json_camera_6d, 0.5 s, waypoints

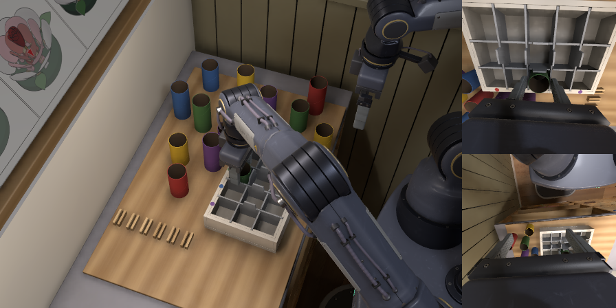R 268 -105 1198, 1 58 82, -35 77 -54, 110. L 22 33 1331, 1 57 82, -44 74 -51, 50. Base. Camera 1183, -1 -58 -82
{"right": {"position": [0.268, -0.105, 1.198], "rotation": [0.936, 0.282, -0.208, -0.351, 0.766, -0.539], "gripper": 0.110}, "left": {"position": [0.022, 0.033, 1.331], "rotation": [0.899, 0.353, -0.260, -0.438, 0.740, -0.510], "gripper": 0.050}, "base": [0.000, 0.000, 0.000]}

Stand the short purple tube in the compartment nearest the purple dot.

{"right": {"position": [0.268, -0.105, 1.198], "rotation": [0.937, 0.282, -0.208, -0.351, 0.766, -0.539], "gripper": 0.110}, "left": {"position": [0.021, 0.016, 1.315], "rotation": [0.899, 0.359, -0.251, -0.438, 0.742, -0.507], "gripper": 0.053}, "base": [0.000, 0.000, 0.000]}
